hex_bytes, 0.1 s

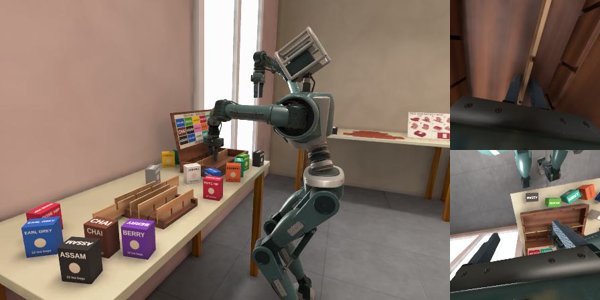R 191 6 1462, 0 100 0, -36 0 -93, 110. L -61 365 1404, -1 100 0, -90 0 43, 21. Base. Camera 405, 0 22 98, 100 -2 0

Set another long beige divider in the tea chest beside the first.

8008008008008008000007FA7FB7E1800800800CE9800800800
